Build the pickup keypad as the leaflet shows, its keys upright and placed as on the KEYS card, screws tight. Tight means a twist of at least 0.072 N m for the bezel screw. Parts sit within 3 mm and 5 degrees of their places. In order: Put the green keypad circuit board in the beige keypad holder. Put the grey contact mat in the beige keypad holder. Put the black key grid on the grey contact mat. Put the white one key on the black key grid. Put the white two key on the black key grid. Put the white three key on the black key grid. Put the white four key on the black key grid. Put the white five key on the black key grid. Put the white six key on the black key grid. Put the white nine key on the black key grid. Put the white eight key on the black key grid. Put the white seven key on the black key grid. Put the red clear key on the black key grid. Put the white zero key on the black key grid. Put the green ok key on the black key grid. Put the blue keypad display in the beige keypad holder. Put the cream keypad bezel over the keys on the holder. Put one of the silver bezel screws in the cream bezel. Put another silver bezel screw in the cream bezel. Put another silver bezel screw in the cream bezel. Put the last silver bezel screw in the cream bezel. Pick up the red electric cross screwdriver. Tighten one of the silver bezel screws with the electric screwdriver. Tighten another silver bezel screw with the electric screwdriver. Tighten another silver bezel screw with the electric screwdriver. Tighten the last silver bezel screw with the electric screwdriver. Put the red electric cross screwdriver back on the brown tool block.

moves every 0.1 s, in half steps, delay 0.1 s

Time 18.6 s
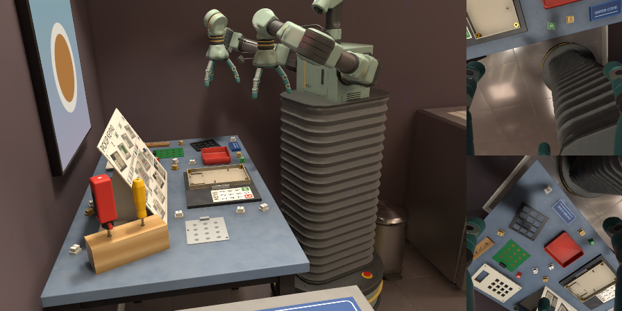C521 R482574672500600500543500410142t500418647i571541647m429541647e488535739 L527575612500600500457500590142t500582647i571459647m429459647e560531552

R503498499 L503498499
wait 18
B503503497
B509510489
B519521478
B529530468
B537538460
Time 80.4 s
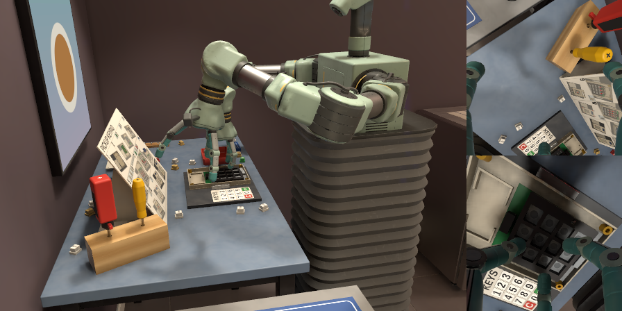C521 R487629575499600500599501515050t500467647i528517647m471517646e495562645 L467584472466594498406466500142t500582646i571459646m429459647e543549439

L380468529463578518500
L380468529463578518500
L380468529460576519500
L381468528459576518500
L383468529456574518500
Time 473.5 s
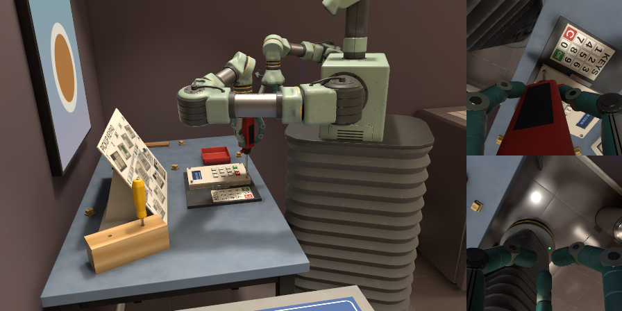C521 R538599659500600500597500522019t500482633i516509633m485509633e601554687 L506604561503600498459500409040t500526646i528482646m477491644e474559501

Lt499471485i467534474m539504478
L500510500500506500500t499471485i467535474m539503479
Lt499471485i468536474m539502479
L501510498t499471486i468537474m539501479
Lt499471485m540500478
Lt499471485i469538473m540499478
Lt498471485i469538473m540499478
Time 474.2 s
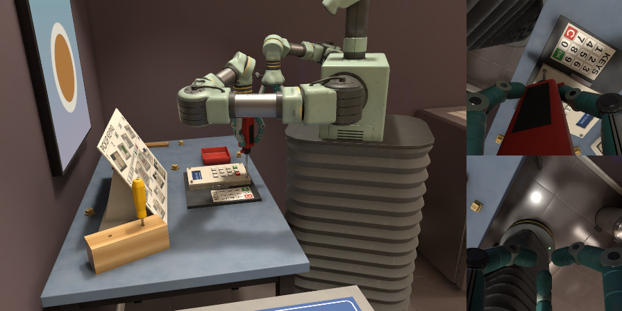C521 R538599659500600500597500522019t500482633i516509633m485509633e601554687 L506604561503600498459500409040t500526646i529483646m478490644e474560501

Lt498471485i469539473m540499478
Lt498471485
Lt498471485
Lt498471485
Lt498471485
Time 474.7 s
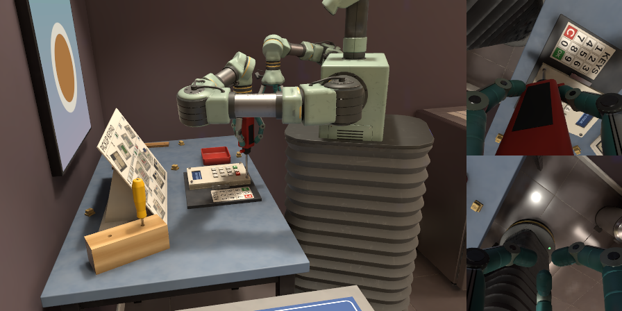C521 R538599659500600500597500522019t500482633i516509633m485509633e601554687 L506604562503600499460500409040t500526646i531485646m479488644e474560501

L505506496500500500500t498471485
L505500496501490498500t498471485
L503496495501478498500t498471485
L503494495501474498500t498471485
L506490495500476500500t498471485
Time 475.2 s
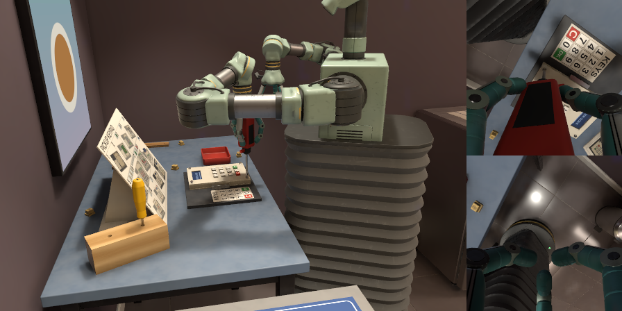C521 R538600659500600500597500522019t500482633i516509633m485509633e601554687 L505604562503600499469500405041t500525646i534488647m482486644e474560501

L508482496500486500500t498472485
L507472497t498472486m534504479
L505460503t498472485
L501454523501510498500t500471484i451516474m523522481
L496450555501518498500
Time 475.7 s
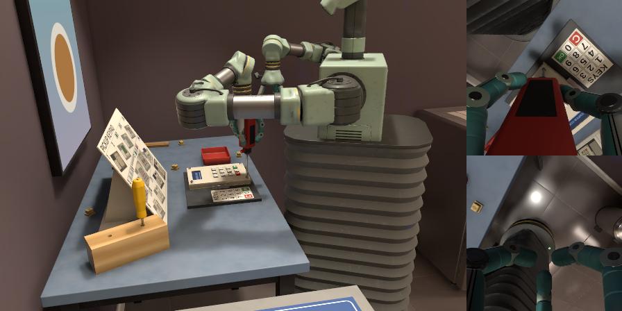C521 R537600659500600500598500522019t500482633i516509633m485509633e601554687 L505604562503600499479500402042t500526646i538491648m488482643e474561501

L488450591501526498500
L481478613498530496500
L475490621499532497500i454520473m525520481
L473490617499530497500
L480496596500524500500
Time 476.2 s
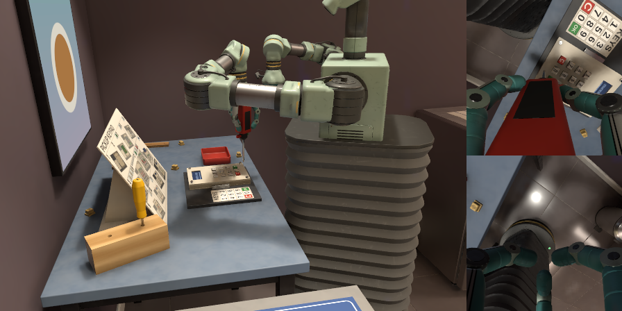C521 R538600659500600500598500522019t500482633i516509633m485509633e601554687 L502597582505600498461500408041t500525646i535488648m485484643e477552516

L488504563500516500500
L497508532i455521473m526518481
L500506510502504501500
hold
hold
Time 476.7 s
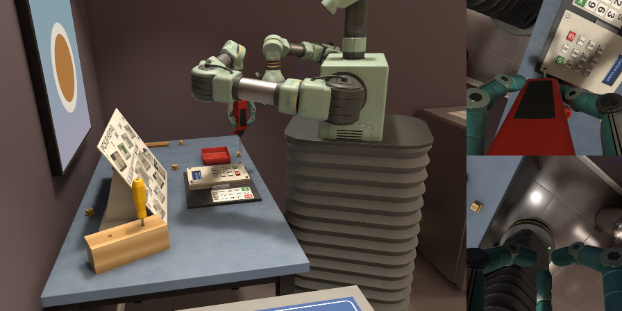C521 R538599659500600500597500522019t500482633i516509633m485509633e601553687 L500598593505600497453500412041t500525646i536488648m485484643e481550527

Li455522473
hold
hold
L501504498
L500512500i455522473m526517481
L500516500
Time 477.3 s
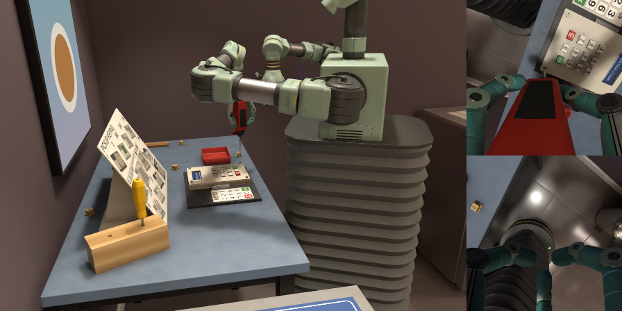C521 R538600659500600500597500522019t500482633i516509633m485509633e601553687 L500599593505600497453500412041t500525646i536489648m486484643e481551527

L500514500
L501512498
L502512497e501518506
L502512497
L502512497
